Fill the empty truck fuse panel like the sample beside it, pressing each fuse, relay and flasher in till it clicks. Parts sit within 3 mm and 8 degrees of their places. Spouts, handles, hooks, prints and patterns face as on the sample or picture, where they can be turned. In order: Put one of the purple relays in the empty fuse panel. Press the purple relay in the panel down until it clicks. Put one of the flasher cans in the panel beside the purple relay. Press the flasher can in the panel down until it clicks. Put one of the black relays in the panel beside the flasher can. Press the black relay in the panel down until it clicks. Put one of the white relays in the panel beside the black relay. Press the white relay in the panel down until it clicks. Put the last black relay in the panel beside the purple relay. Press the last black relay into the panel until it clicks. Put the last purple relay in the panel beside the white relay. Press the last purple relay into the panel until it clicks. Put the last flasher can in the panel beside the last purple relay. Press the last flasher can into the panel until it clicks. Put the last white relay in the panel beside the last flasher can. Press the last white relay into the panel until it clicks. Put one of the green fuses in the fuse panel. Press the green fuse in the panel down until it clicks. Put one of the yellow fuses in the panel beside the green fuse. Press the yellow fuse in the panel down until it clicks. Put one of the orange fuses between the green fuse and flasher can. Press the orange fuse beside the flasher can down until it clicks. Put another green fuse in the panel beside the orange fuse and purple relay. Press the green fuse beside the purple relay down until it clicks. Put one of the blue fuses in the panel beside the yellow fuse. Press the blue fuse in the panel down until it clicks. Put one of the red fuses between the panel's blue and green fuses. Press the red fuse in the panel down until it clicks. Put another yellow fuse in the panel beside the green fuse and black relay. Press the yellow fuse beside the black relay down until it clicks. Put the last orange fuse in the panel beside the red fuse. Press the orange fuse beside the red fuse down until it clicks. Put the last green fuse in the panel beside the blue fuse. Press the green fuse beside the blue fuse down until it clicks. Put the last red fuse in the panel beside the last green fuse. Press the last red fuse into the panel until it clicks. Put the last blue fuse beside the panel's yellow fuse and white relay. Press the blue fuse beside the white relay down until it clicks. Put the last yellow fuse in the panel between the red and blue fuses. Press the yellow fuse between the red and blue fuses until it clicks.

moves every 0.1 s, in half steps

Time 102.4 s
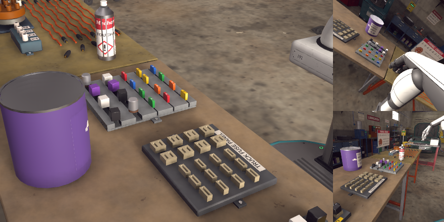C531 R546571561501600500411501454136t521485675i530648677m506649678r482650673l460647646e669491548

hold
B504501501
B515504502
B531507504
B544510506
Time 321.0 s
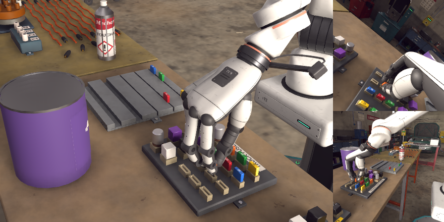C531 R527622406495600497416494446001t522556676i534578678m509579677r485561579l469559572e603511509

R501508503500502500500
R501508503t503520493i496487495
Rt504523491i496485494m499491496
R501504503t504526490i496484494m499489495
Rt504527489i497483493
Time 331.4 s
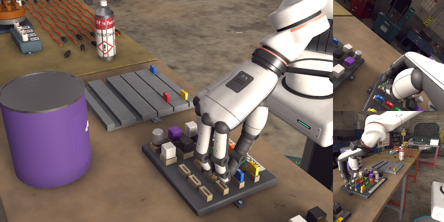C531 R531620397495600497416495446000t522556676i534578678m509577677r486561580l469559572e603513504

R500504504t502523491i496486495m499489495r499501499
Rt501518494i497489496m499492496
hold
hold
Rm500492496
R500498504
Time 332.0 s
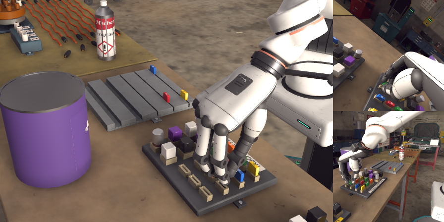C531 R531621398495600497416494447001t522555676i534578678m508577678r485561579l469559572e603513504

R499498506
hold
hold
hold
R502500501501498498500
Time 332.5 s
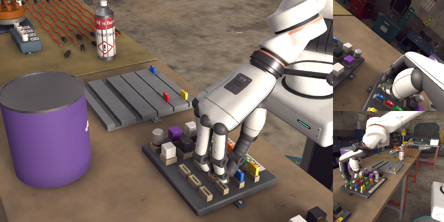C531 R531621398496600497416495446001t522555676i534578678m509577678r485561579l469559572e603512505

R500502500503496499500
R500506500
R501506503500498500500
R501506503
R501508503t501520493i497489496m500490496
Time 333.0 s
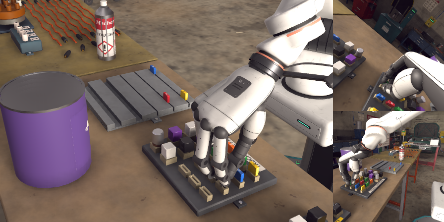C531 R531622398496600498417495444000t522557676i534575677m509576677r485561579l469559572e602513504

R501508503t502522491i497488495m499489495
Rt502525490i497487495m499488495
hold
hold
R501514503m499487494
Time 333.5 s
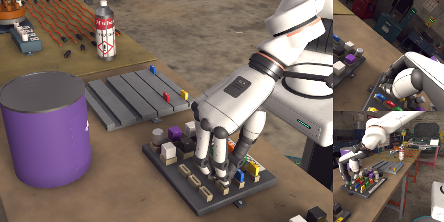C531 R531622398496600497417495445000t522558676i534574677m508576677r485561579l469559572e602513504

R501518503
hold
R502518505
hold
hold
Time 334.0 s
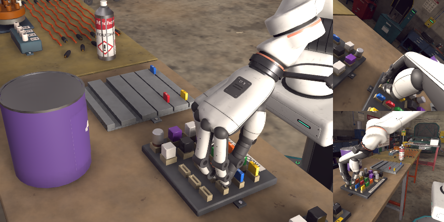C531 R531623398495600497417494444000t522558676i534574677m508576677r485561579l469559572e602513504

R501506503
R501494503
R501494503
R501494503t502522491i497491496m500488494
R501496503t502517494i498493497m500491496
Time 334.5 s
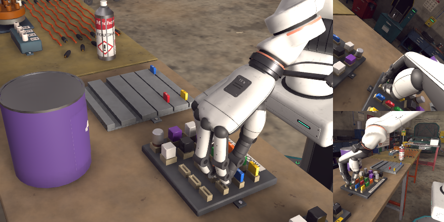C531 R531622398496600498417495444000t522558676i534575677m508576678r485561579l469559572e602513504

hold
hold
R505496503t501517494
R509496505
R507498504
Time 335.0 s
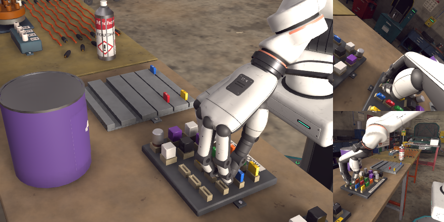C531 R532621398496600498417495445000t522558676i534575677m508576678r485561579l469559572e603512505

R503502504
R501506503
R501508503
R501506503
R501508503t501519493i497491497m500489495
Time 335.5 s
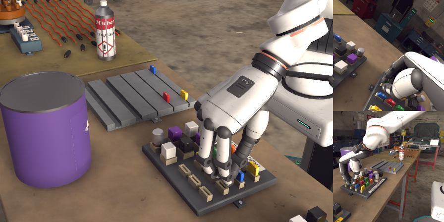C531 R533622398496600498417495444000t522558676i534575677m508576678r485561579l469559572e603513504

R501510503t501522491i497490496m500488494
Rt502525490i497488495m499487493
hold
Ri497489495
hold
R500514504
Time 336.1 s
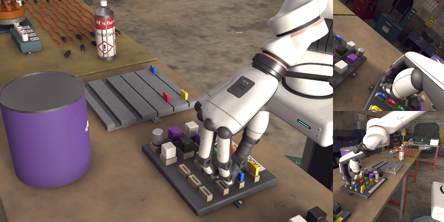C531 R533622398496600497417495444000t522558676i534574677m508576677r485561579l469559572e603513504

R500518504
R500520504
hold
R501518503
hold
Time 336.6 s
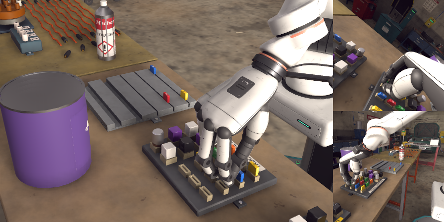C531 R533623398495600497417495444000t522558676i534574677m508576677r485561579l469559572e602513504

R500516504
R500506504
R500494504
R501494503
R499494502t502522491i497491496m500489494
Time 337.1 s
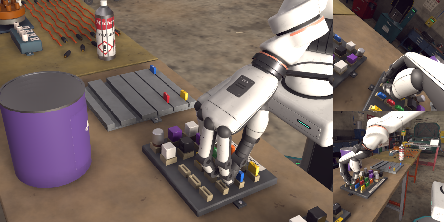C531 R533622398496600498417495445000t522558676i534574677m508576677r485561579l469559572e603513505

Rt501516494i498494498m500491496
hold
Ri498492497m500491496
hold
R500500504
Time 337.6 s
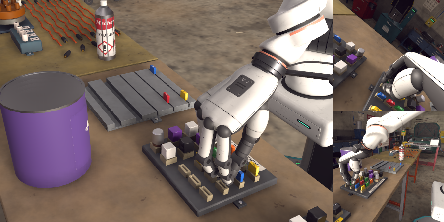C531 R532622398496600498417495445000t523558676i534575677m508576677r485561579l469559572e603512505

R500502504500498500500
R501506503
R501506503
R501508503t500517493m500490495
Rt501520492i497490496m500489495
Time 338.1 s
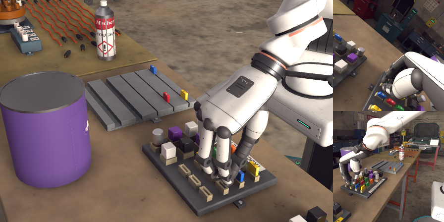C531 R532623398496600498417495444000t523558676i534575677m508576677r485561579l469559572e603512505

R501508503t501523490i497489495m499488494
Rt501524490m499487494
hold
R501508503
R501514503
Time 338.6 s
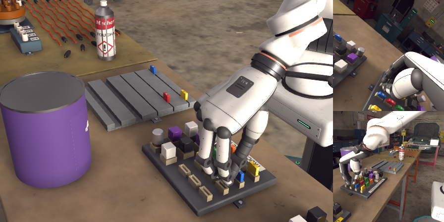C531 R532623398496600498417495444000t523558675i534574677m509576677r485561579l469559572e602513505

R501518503
R501518503
hold
hold
R501506503
R501494503
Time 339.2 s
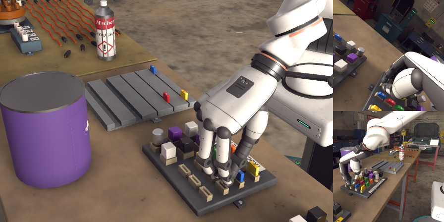C531 R532623398496600498417495444000t523558675i534574677m509576677r485561579l469559572e602513505

R501494503
Rt501521492i497491497m499489495
R501496503t500516494i497493498m499491496
hold
Ri498492497
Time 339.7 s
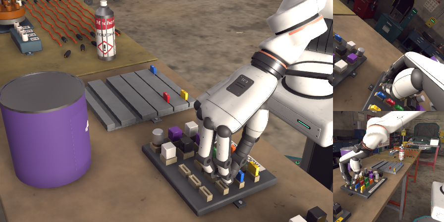C531 R532622398496600498417496444000t523558675i533575678m508576677r485561579l469559572e603512505

hold
hold
R497500505
R496502507
R499504506
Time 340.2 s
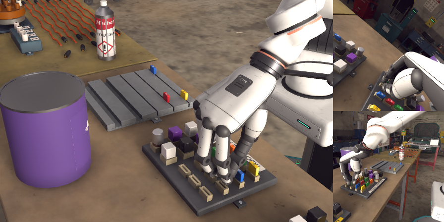C531 R532622399496600498417496444000t523558675i534575678m508576677r485561579l469559572e603512505

R500506504
R501508503t500518493
R501508503t501520492i497490496m500490495
Rt501523491i497489495m500488494
Rt501524490i497488495
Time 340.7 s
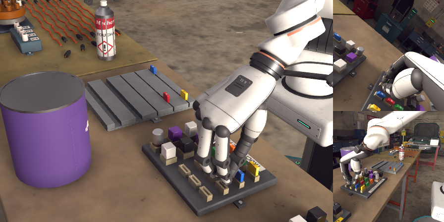C531 R532623399496600497417495444000t523558675i533575677m509576677r485561579l469559572e603512505

R501508503
hold
R501512503
R501516503
R501520503
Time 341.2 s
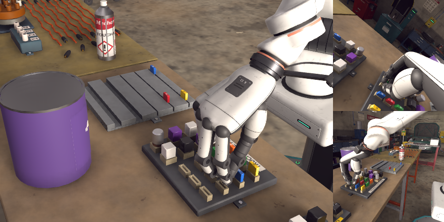C531 R532623399496600497417495444000t523558675i534574677m509576677r485561579l469559572e603512505

hold
hold
R501506503
R500494504
R501494503
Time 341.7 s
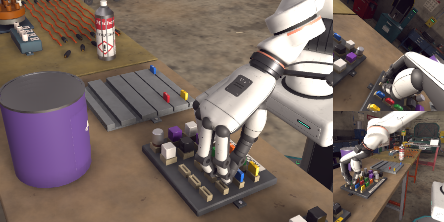C531 R532622399496600498417496444000t523558675i534574677m509576677r485561579l469559572e603512505

Rt501521492i497490496m499489495
Rt500516494i498493497m499491496
R499496502
hold
R503498504
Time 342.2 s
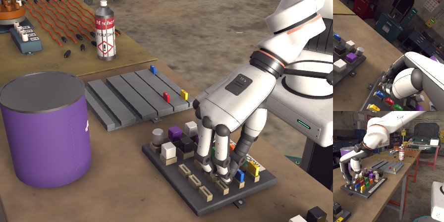C531 R532622399496600498417496444000t523558675i534575677m508576677r485561579l469559572e603512505

R505500503
R504502502
R501506503
R501508503
R501508503t500518494
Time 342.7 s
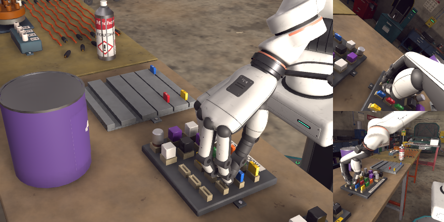C531 R533623399496600498417495444000t523558675i534575677m508576677r485561579l469559572e603512505

Rt500520492i497491496m500489494
Rt501523491i497489496m499488494
Rt501524490m499487494
Ri497489495
R500510504i497489495
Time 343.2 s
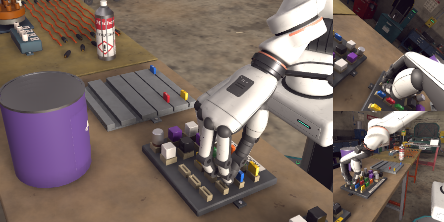C531 R533623399496600497417495444000t523558675i533574677m508576677r485561579l469559572e603512505

R500514504
R501518503
R501520503
hold
hold
R500506504
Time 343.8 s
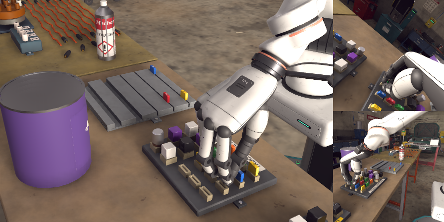C531 R533623399495600497418495444000t523558675i533574677m508575677r485561579l469559572e603512505

R500494504
R501494503
Rt501521491i497490496m500489494
R499496502t500516494i498493497m500491496
hold
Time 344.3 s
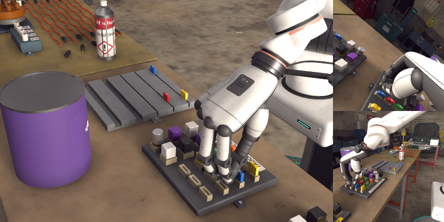C531 R533622399496600498417496444000t524558675i533575677m509576677r485561579l469559572e603512506

hold
R500498504
R497500505500498500500
R497502505
R498506504
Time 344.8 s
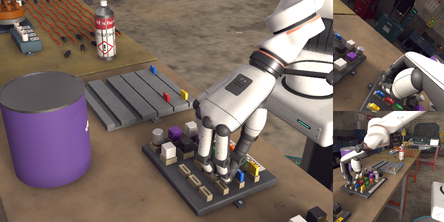C531 R532622400496600498418496443000t524558675i534575677m509576678r485561579l469559572e603512506

R499508502
R501508503t500518493i498492497
Rt500520492i498490496m499489494
R501508503t501523491i497489496m499488494
Rt501524490m499487494
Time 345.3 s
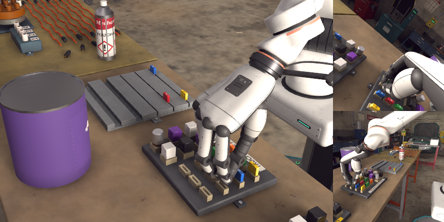C531 R532623400496600498418495443000t524558675i534575677m509575677r485561579l469559572e603512505

hold
R501510503
R501514503
R500518504
R500520504
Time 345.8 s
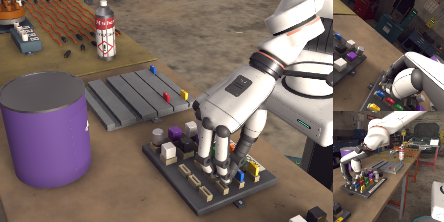C531 R532623399496600497418495443000t524558675i533575677m509575677r485561579l469559572e603512505

hold
hold
R503506504
R503494504
R500494500502488501500
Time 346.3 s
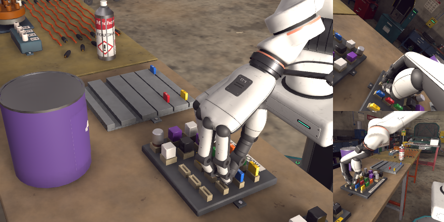C531 R532623400496600498418496443000t524558675i533575677m509575677r485561579l469559572e603512506

R501494498502474501500t500521492m499489495
R502496496502470501500t500517494i498492497m499491496
R500496496502470501500t500520492i498490496m499490495
R500498496502470501500t501523491i497489496m499488494
R499498497500472500500t501524490i497488495m500488493
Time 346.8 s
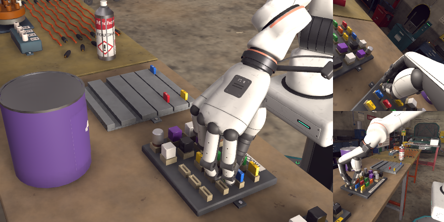C531 R532622398495600500436497423000t524558675i534575677m508575678r485561579l469559572e602512506

R501498498500482500500
hold
R501500503498500499500
Rt499518493i498492497m499491496
Rt499516494i498493497m499492496
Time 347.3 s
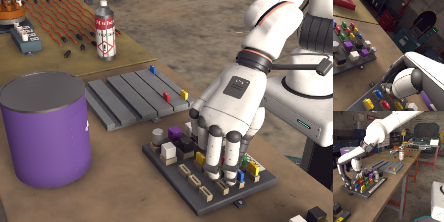C531 R532622398495600499442496419000t524558676i534575677m509576677r485561579l469559572e601512506

hold
Rm499491496
R502500501502500501500
R502500501504500502500
R501502503504500502500
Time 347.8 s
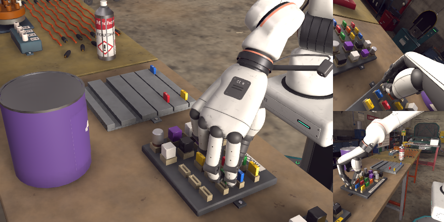C531 R533622397495600500442497418000t524558676i534575677m509576678r485561579l469559572e601512506

R501504503
R501506503
R501508503t500519493i497491497m499490495
Rt500522491i497490496m499489494
Rt500524490i497488495m499488494
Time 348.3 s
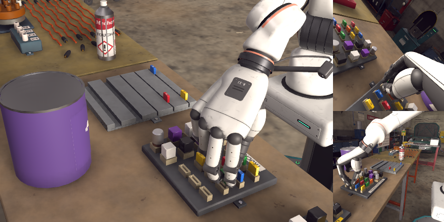C531 R533623397494600501442497418000t524558675i533575678m508575677r485561579l469559572e601513505

R500508504
hold
hold
R500504504
R500502504
